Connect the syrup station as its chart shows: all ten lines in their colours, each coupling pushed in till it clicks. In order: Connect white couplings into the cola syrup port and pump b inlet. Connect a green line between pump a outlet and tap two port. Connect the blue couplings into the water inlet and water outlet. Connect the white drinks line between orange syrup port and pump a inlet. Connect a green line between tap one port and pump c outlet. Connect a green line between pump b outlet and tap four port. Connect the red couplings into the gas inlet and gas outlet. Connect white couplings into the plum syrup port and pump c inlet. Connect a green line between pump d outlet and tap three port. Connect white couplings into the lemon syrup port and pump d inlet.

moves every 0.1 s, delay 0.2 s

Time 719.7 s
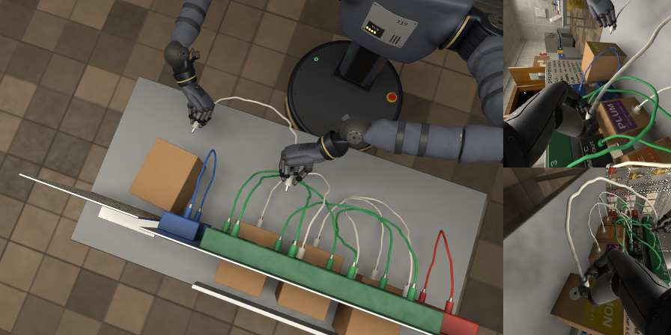C580 R450814334470571436591500458004t516533624i516560625m507545563r490542556l478542551e468777446 L517763281477571433595500467004t516467624i516441625m507455563r490457556l478459551e627706295

R498505493 L479510465e478515499
R497508490 L483516472e481518498
R494512486 L488522479e485519497
R495512487 L491526485
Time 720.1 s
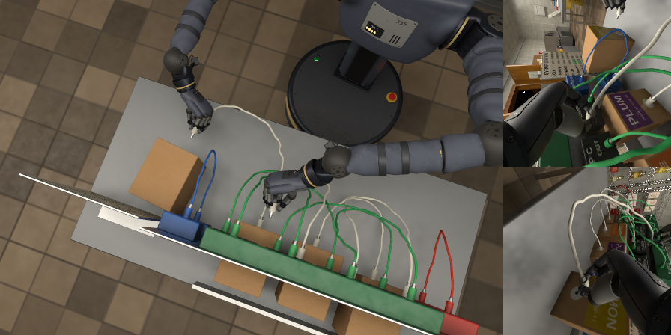C580 R449817330470571436591500458004t516533624i516560625m507545563r490542556l478542551e469780442 L507766265477571433595500467004t517467624i516441625m507455563r490457556l478459551e617711294

R496510489 L491525488t503473488
R495510490 L489517492
R495511489 L485508494
R496509490 L483503495
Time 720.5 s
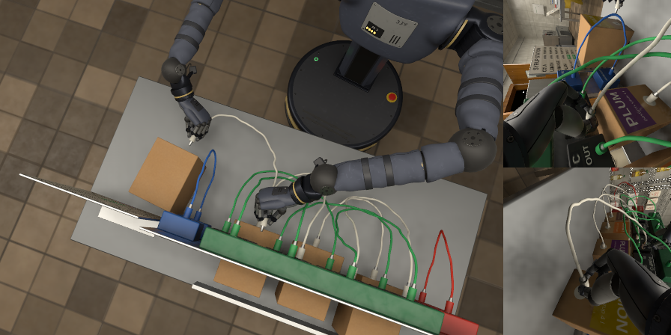C580 R447822325470571436591500458004t516533624i516560625m507545563r490542556l478542551e469784435 L502776257477571433595500467004t516467624i516441625m507455563r490457556l478459551e611719293

R497507493 L485502495
R498503496 L491500497
hold
hold
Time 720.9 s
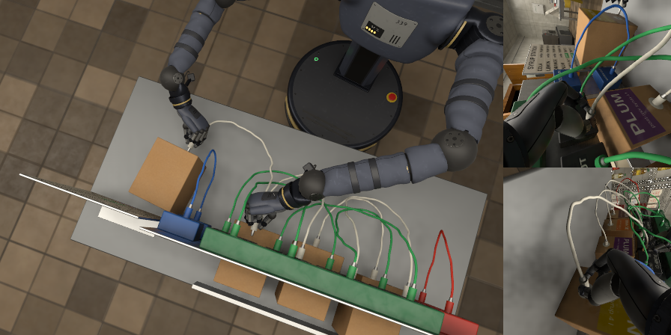C580 R445826321470571436591500458004t516533624i516560625m507545563r490542556l478542551e470787430 L496779255477571433595500467004t516467624i516441625m507455563r490457556l478459551e604724295

hold
hold
hold
hold
L500500499
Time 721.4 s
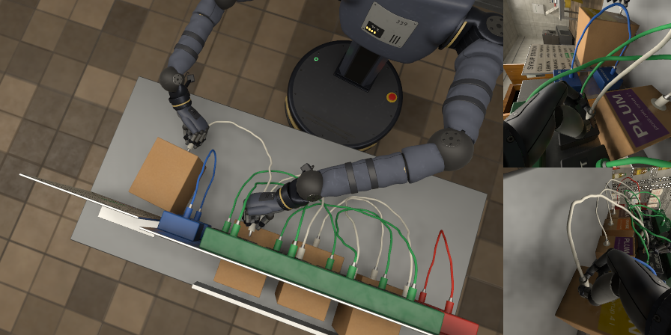C580 R444826321470571436591500458004t516533624i516560625m507545563r490542556l478542551e470787429 L495779255477571433594500467004t516467624i516441625m507455563r490457556l478459551e603725295

hold
hold
hold
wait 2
Lt502473489i505527487
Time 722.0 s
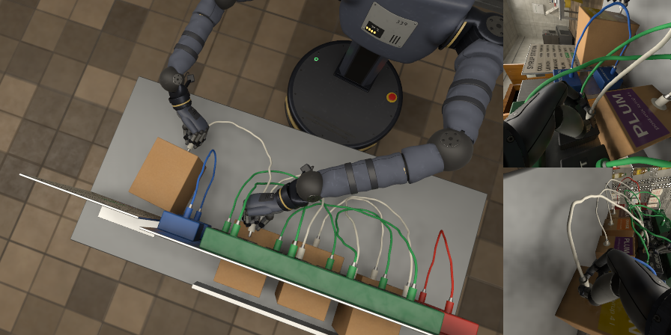C580 R444826321470571436591501458004t516533624i516560625m507545563r490542556l478542551e470787429 L495779254477571433594500467004t516467624i516441625m507455563r490457556l478459551e603725295

R500501499499499500500 L500499500500501500500
R500502498497498501500 L499499498499503501500
R500502497497498501500 L498499497498503501500
R499501496 L498499496
R498499495 L498499496
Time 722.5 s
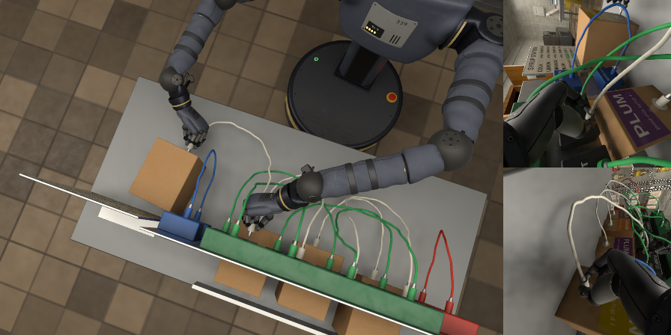C580 R444826320470569434591500459004t516533624i516560625m507545563r490542556l478542551e471788429 L494779254475570433594500465004t516467624i516441625m507455563r490457556l478459551e604726295

R498499494 L498500494
R498499493 L498500494
R497500493500499500500 L498500493500502500500
R497500494500498500500 L498500494
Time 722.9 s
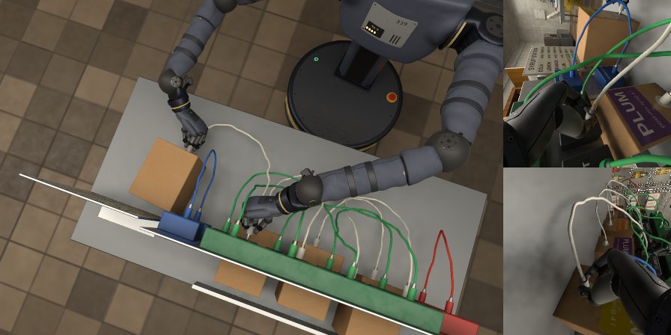C580 R444826318470568433591500459004t516533624i516560625m507545563r490542556l478542551e471789427 L493778252474569432593500464004t516467624i516441625m507455563r490457556l478459551e603728295

L499500495
hold
hold
Rt500527488m500500499r500501500
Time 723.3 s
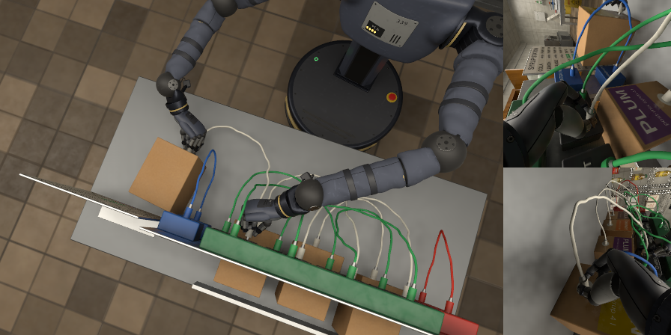C580 R443826316472569433592500461004t517533624i516559625m507545563r490542556l478542551e471789423 L493778251473569433593500463004t517467624i516441625m507455563r490457556l478459551e602731294

hold
hold
hold
R497500495500498500500t501529487i506470485 L498500494500502500500t501470487i506529485
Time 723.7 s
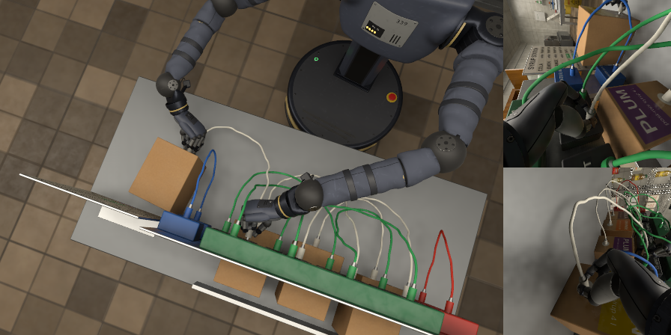C580 R443826316472569433592500461004t517533624i516560625m507545563r490543556l478542551e471789423 L493778250473569433593500463004t517467624i516441625m507455563r490457556l478459551e602731294

R495501492500496500500t501530487 L498501491500504500500i506530485
R494501491499496500500 L499501489500505500500t500469486i506530484
R493501490499496500500t500530486 L499502487500504500500
R493501490500497501500 L498502487500503501500
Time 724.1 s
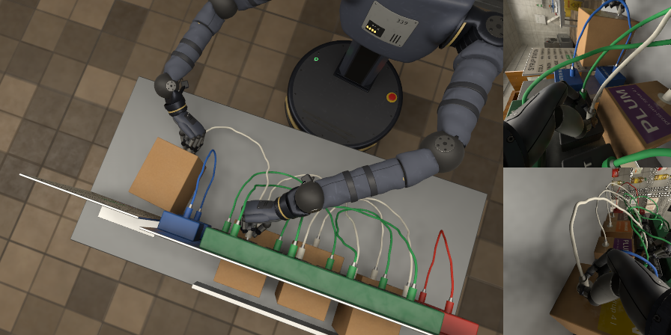C580 R442826316474569432593500464003t518534624i516560625m507545562r490543556l478542551e471789421 L492778250471569434592500460004t518468624i516442625m507455563r490457556l478459551e602733294

R494501490500498501500 L498502487500502501500
R496501490500501500500 L496501489499500500500t498470486
R497502489499503500500t498528487i506469484 L495501490499497500500
R497503489499503500500t500529487 L495502490t496470487
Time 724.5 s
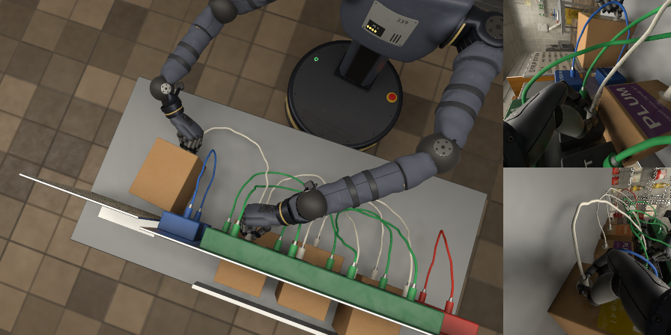C580 R441826315477569431595500469003t519535623i516560625m507545562r490543556l478542551e471788417 L492778248467570436589501455004t519467624i516441625m507455563r490457556l478459551e601737294

R496503491 L497503491t499468486i505529485
R498502496500504500500 L499502496499496501500e503488500
R501501501500506500500 L500501501499494500500e503479501
R502501501 L501501502500496500500
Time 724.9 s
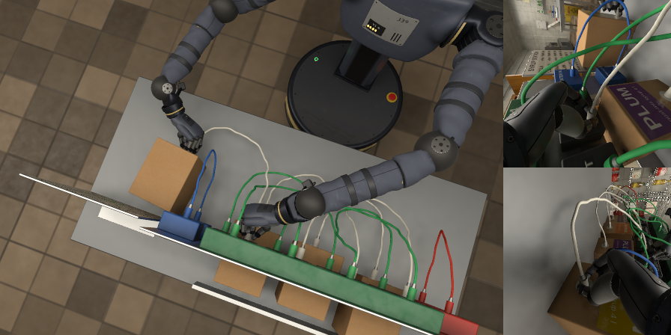C580 R442826314476569431594500466003t519534623i516560625m507545562r490543556l478542551e471788417 L492778248469570435590500457005t520468624i517443624m507455563r490457556l478459551e600737295

R501501500499502500500
hold
Rt503531486i506471485
Rt502524490i504477490 Lt502476491i504523490
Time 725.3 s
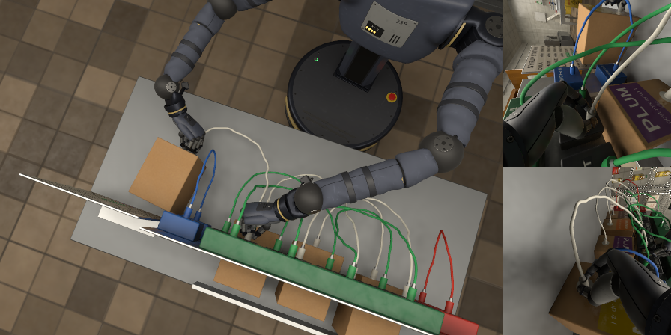C580 R442826315472568433592500461004t517533624i516559625m507545562r490543556l478542551e471789422 L492778249473569433593500462005t518468624i516442625m507455563r490457556l478459551e601731295

Rt500508498i501492498 Lt501492498i501508498
Rt500499500i499501500 Lt500501500i500499500
Rt499498500i499502500 Lt500502500i500498500
Rt500497500i500503500 Lt500503500i500497500
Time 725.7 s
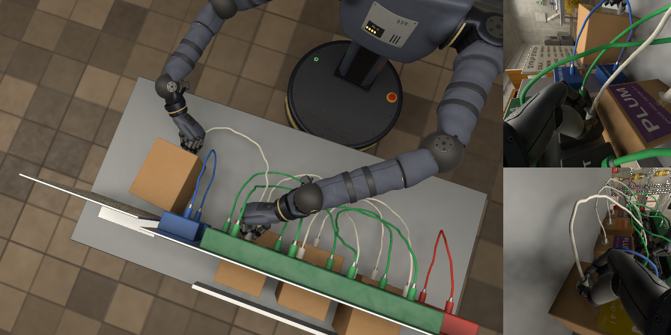C580 R442826315472568432592500461004t518533624i518560625m507545562r490543556l478542551e471789422 L492779249473569433593500462005t517468624i516441625m507455563r490457556l478459551e601731295

Rt500497500i500504500 Lt500503500i500497500
Rt499495500i499504500m500499505r500498503l501498504 Lt499503500i500495500m500502503r500502504l500501502
R500499500t498497500i499503500m500499506r500497504l500499503 Lm500501504r500501504l500502505
Ri499502500m499500506r500498506l501498506 Lt498501500i499497500m500501508r500502507l500501504
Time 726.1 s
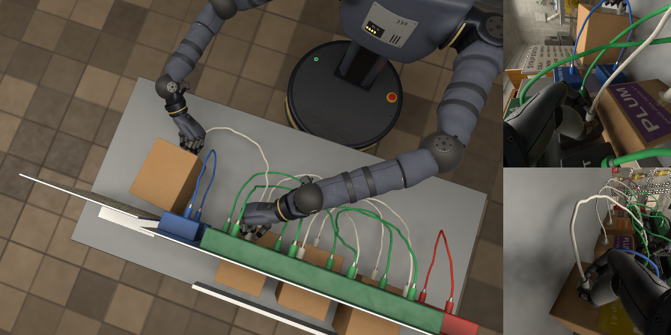C580 R442827315472568433592500461010t517529624i516563625m507545562r490543556l478542551e471789422 L492779249473569433593500462010t517472624i516438625m507455563r490457556l478459551e601731295

Rm499500504l500499503
R501499502m499501504l500500503 L500499501m500500503r500500504l501500502
R504493510m500500502r500500502l500500502 L503494507501498500500m500500502r500500502
R508487519500501500500m500500502r500500502 L508488514501497499500m499500502r500500502l500500502
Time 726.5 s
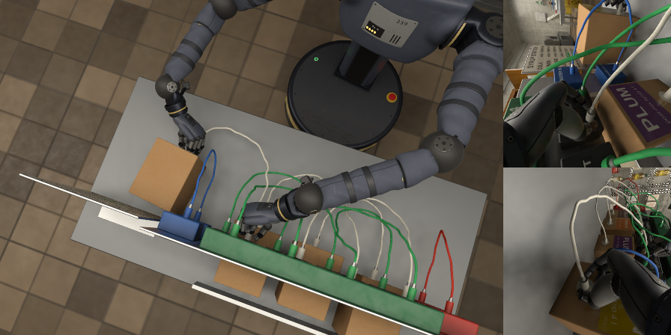C580 R442826315472568433592500461014t515526624i515567625m506544569r490540562l478540556e471789422 L492779249473569433593500462014t515474624i515433625m507457571r490460563l478460556e601731295

R510482525m500500502r500500502 L514483520501497499500l500500502
R510480526500501500500m500500502r500500502l501500501e495485534 L518482522501497500500m500500502r500500501e517466502
R508480524m500500502e494482531 L523481524501498500500e524470500
R506480522 L526481527e530477497
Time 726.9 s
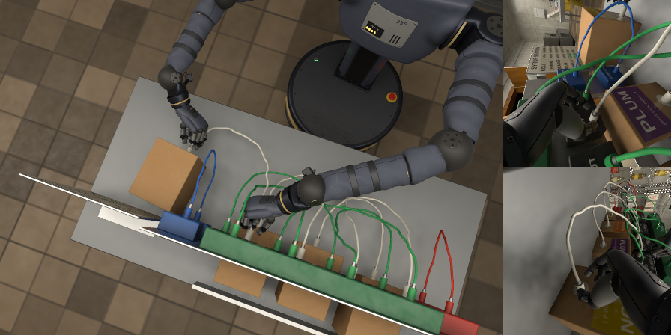C580 R445822322471568433592500460014t515526624i515567625m506544572r490540565l478540558e470786431 L495774254475570433594500465014t515474624i515433625m506457573r490460565l478460558e605723295

R503479520l500500501 L528482532m500499501l500501501e532480497
R501478519m500500501 L529485537e530481499
R500477518 L528486541e528482501
R499476516 L526486542e525483503
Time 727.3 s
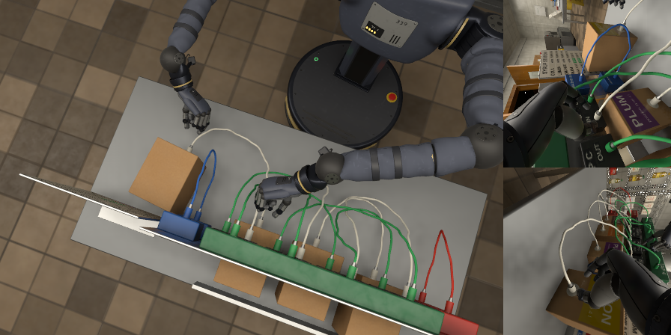C580 R447813331470568433591500459014t515526624i515567625m506543574r490540566l479540559e468778443 L506766266476570433594500467014t515474624i515433625m507457574r490460566l478461559e617712294

R498475514 L524484542e521483505
R498475512 L522482542e517482507
R498477508 L519481540e513482508
R498482505 L516482537e509483509
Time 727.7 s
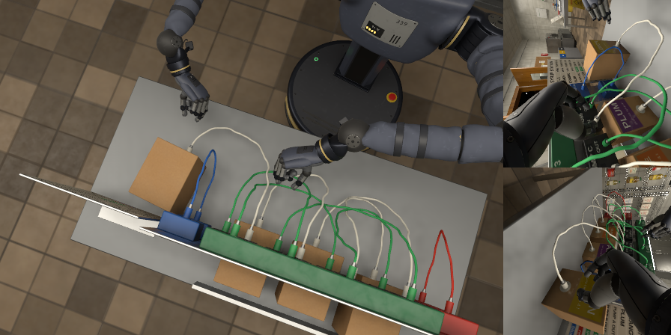C580 R447803339470568433591500459014t515526624i515567625m506543574r490540566l478539560e467770451 L518760283476570433594500467014t515474624i515433625m507456574r490460566l478461560e628705295

R498487504 L512486529e507486508
R498491502 L509490522
R499495501 L505494512
hold
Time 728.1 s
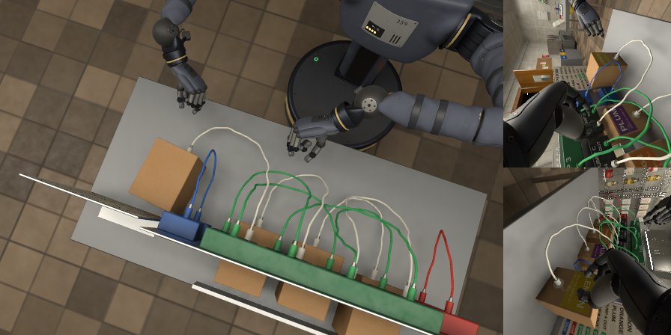C580 R446794341470568433591500459014t515526624i515567625m506543574r490540566l478539560e466764453 L525753299476570433594500467014t515474624i515433625m507456574r490460566l478461560e633698299

hold
hold
hold
hold
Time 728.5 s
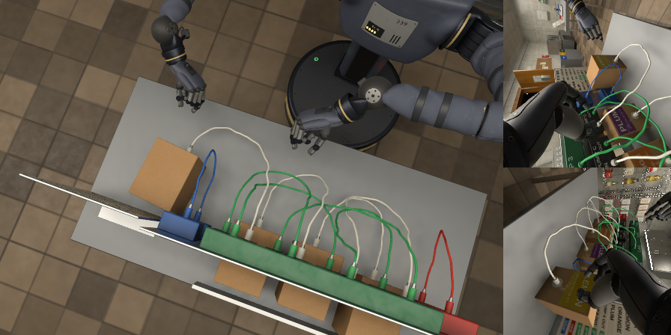C580 R446793342470568433591500459014t515526624i515567625m506543574r490540566l478539560e466763453 L526751302477571433594500467014t515474624i515433625m507456574r490460566l478461560e633696300

hold
hold
hold
hold
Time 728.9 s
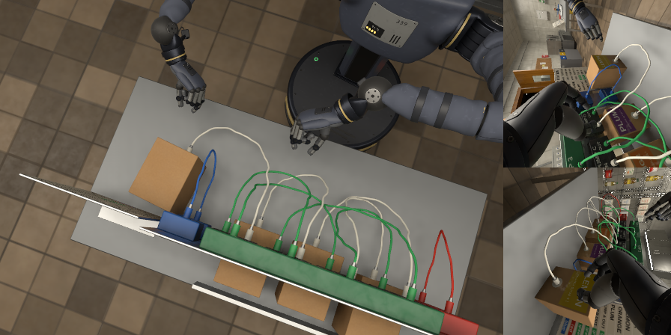C580 R446793342470568433591500459014t515526624i515567625m506543574r490540566l478539560e466763453 L526751302477571433594500467014t515474624i515433625m507456574r490460566l478461560e633696300

hold
hold
hold
hold
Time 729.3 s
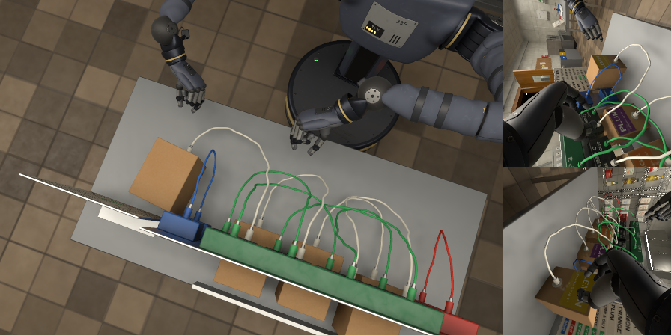C580 R446793342470568433591500459014t515526624i515567625m506543574r490540566l478539560e466763453 L526751302477571433594500467014t515474624i515433625m507456574r490460566l478461560e633696300

done
